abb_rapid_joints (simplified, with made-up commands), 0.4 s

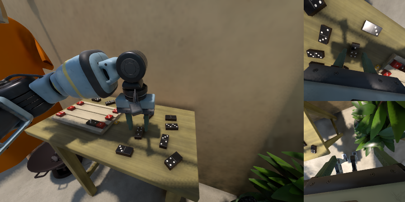R joints 161 43 -73 106 -61 115 -108, 484 -209 174, 0 0 -100, 0 -100 0, 110. L joints 144 41 -78 108 101 -104 87, 541 180 39, 0 0 -100, -30 95 0, 44. Torso joints 76. Base. Camera 313 34 297, 80 33 -50, 38 -92 0
T_ROB_R: MoveAbsJ [160.7,43.3,-73.3,106.2,-61.0,115.4,-107.8], v10, fine, tool0;
T_ROB_R: g_MoveTo 110.0;
T_ROB_L: MoveAbsJ [144.5,40.6,-78.3,107.9,101.3,-104.3,87.0], v10, fine, tool0;
T_ROB_L: g_MoveTo 44.3;
Set_torso [76.5];
Set_base [0.0,0.0,0.0];

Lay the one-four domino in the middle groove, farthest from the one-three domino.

T_ROB_L: MoveAbsJ [142.5,41.1,-79.0,109.0,99.4,-102.8,87.1], v50, fine, tool0;
